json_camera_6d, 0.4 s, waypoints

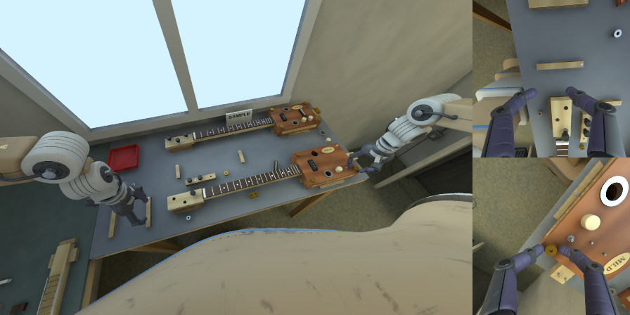R 507 42 661, 0 54 84, -80 -51 32, 24, tips 0 -20 145, 0 20 146. L -313 175 535, 0 54 84, -25 -82 52, 47, tips 0 32 146, 0 -32 146. Base. Head -14 57. Camera 647, 0 -54 -84
{"right": {"position": [0.507, 0.042, 0.661], "rotation": [-0.602, 0.672, -0.431, -0.799, -0.507, 0.324], "gripper": 0.024, "thumb": [0.000, -0.020, 0.145], "index": [0.000, 0.020, 0.146]}, "left": {"position": [-0.313, 0.175, 0.535], "rotation": [-0.969, 0.209, -0.130, -0.246, -0.816, 0.523], "gripper": 0.047, "thumb": [0.000, 0.032, 0.146], "index": [0.000, -0.032, 0.146]}, "base": [0.000, 0.000, 0.000], "head": [-0.250, 1.000]}

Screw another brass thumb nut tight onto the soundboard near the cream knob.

{"right": {"position": [0.507, 0.042, 0.661], "rotation": [0.311, 0.799, -0.515, -0.950, 0.262, -0.168], "gripper": 0.024, "thumb": [0.000, -0.020, 0.145], "index": [0.000, 0.020, 0.146]}, "left": {"position": [-0.313, 0.175, 0.535], "rotation": [-0.968, 0.211, -0.137, -0.252, -0.817, 0.519], "gripper": 0.047, "thumb": [0.000, 0.032, 0.145], "index": [0.000, -0.032, 0.146]}, "base": [0.000, 0.000, 0.000], "head": [-0.249, 1.000]}
